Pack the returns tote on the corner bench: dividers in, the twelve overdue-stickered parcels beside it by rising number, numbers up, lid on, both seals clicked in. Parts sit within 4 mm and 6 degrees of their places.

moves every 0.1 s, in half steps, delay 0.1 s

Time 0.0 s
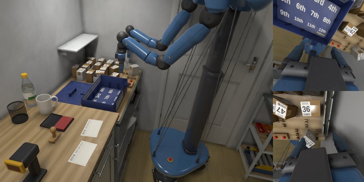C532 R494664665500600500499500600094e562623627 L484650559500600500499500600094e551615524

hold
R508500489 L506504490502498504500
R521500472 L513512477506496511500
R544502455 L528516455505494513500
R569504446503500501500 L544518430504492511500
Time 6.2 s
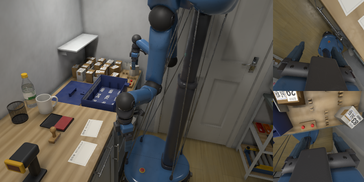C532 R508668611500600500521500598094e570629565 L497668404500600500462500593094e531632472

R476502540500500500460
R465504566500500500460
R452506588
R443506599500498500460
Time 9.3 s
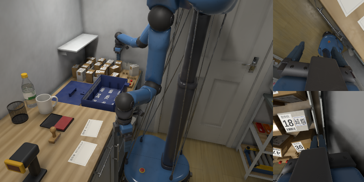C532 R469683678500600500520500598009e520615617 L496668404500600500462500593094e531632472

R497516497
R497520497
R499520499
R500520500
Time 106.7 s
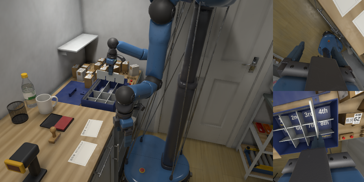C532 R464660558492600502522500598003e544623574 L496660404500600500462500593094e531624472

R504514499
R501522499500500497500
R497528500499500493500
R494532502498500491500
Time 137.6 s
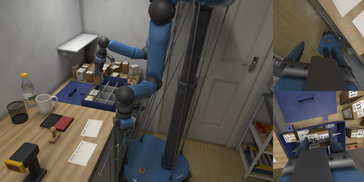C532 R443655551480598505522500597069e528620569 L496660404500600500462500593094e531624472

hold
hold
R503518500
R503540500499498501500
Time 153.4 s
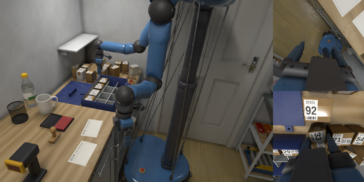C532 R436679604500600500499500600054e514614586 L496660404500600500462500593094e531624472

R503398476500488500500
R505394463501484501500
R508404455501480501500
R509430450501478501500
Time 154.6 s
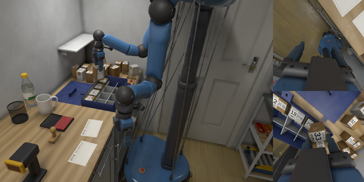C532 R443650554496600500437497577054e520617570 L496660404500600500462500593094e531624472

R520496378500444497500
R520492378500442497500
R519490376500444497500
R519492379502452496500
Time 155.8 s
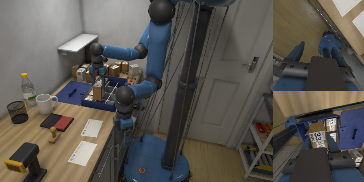C532 R452652503500600500402500521054e515610549 L496660404500600500462500593094e531624472

hold
hold
R497520500
R497542500
R500558500
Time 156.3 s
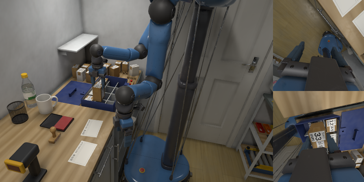C532 R451656503500600500402500521054e515610549 L496660404500600500462500593094e531624472

R500566500
R500568500
R500566500
R500556500
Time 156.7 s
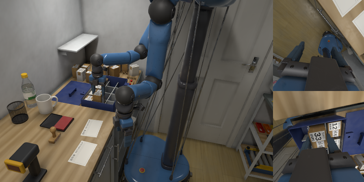C532 R451670503500600500402500521054e516611550 L496660404500600500462500593094e531624472

R500544500
R500532500
R500524500
R500516500
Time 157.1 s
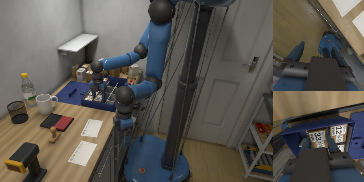C532 R451679503500600500402500521054e515610549 L496660404500600500462500593094e531624472

R500510500501502501504
R500506500
R500502500500500500500
hold
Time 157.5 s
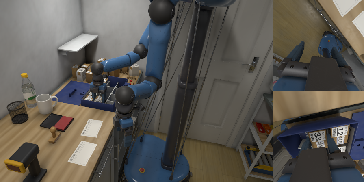C532 R451682503500600500402500522054e515610549 L496660404500600500462500593094e531624472

hold
R500498500
hold
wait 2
R501480501
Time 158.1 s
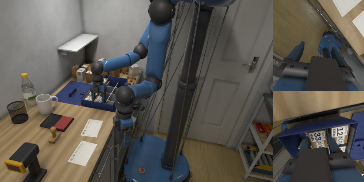C532 R451682503500600500402500522058e515610549 L496660404500600500462500593094e531624472

R501462504500500500523
R497458518500504503500
R496464541500512503500
R493474576501522504500
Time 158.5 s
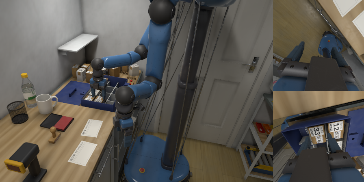C532 R451674506499600500403499524067e517612551 L496660404500600500462500593094e531624472

R491486604501528507500
R489496620502532509500
R487500627502536509500
R487500630501536510500
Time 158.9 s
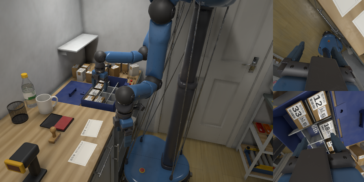C532 R448671529494600502411494545081e523617561 L496660404500600500462500593094e531624472

R487500630499536511500
R487500627498536510500
R487498627498536510500
R485496628498536510500
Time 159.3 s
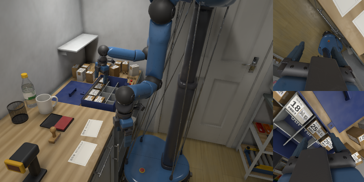C532 R445671557487599503427488568081e530621571 L496660404500600500462500593094e531624472

R487494627498536510500
R485490625497534508500
R487492627497534508500
R485496628497534511500
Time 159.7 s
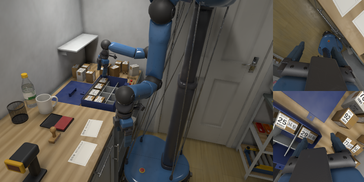C532 R443670585481598504449487585081e533621577 L496660404500600500462500593094e531624472

R485502628496534511500
R485504628497534511500
R485506628496534514500
R487504630495538515500
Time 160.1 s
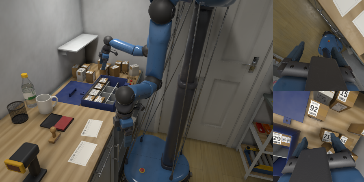C532 R440670613474596506473487596081e531621584 L496660404500600500462500593094e531624472

R485498628492542515500
R488494628491542514500
R490490627489540515500
R490488624491536514500
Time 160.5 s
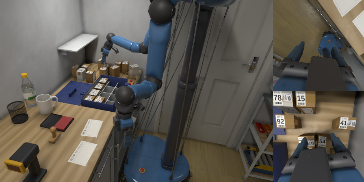C532 R437670641466594509505492600081e526618593 L496660404500600500462500593094e531624472

R490490618492530512500
R491496599494520508500
R491504572496512504500
R492512545
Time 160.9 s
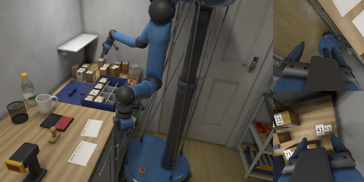C532 R435669667461591510526500597081e518610608 L496660404500600500462500593094e531624472

R493514525
R495508510
hold
R500498500
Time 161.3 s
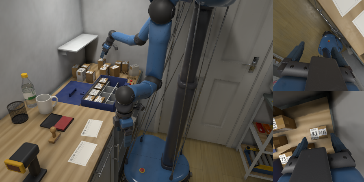C532 R434671670461591510526500597081e516608611 L496660404500600500462500593094e531624472

hold
hold
R493514501
R487528503
R486534502
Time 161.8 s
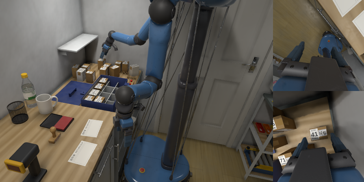C532 R433673670461591510526500597081e515608611 L496660404500600500462500593094e531624472

R486534502501500501500
R487530503
R490522504
R493516501
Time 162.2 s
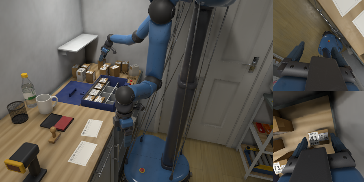C532 R430681671460591511526500597081e510603615 L496660404500600500462500593094e531624472

R496512501500500500497
R496508501
hold
R500500500500500500497
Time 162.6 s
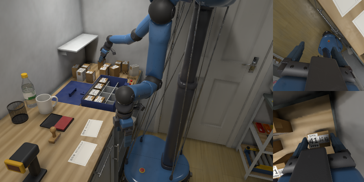C532 R429683671460591511526500597078e509601616 L496660404500600500462500593094e531624472

R500500500500500500497
R500500500500500500497
R500500500500500500497
R500500500500500500497
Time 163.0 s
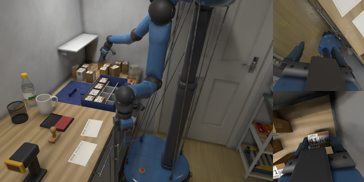C532 R429683671460591511526500597072e508601616 L496660404500600500462500593094e531624472

hold
R500500500500500500497
hold
R500500500500500500497
R500496500
R501480499500500500497
R500458494
R502444485
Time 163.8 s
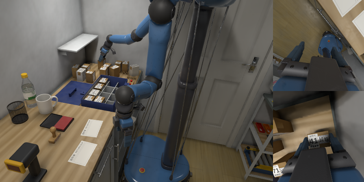C532 R429679671460591511526500597071e510603614 L496660404500600500462500593094e531624472

R505436472500502500500
R505434461
R504432451
R508436440501500501500
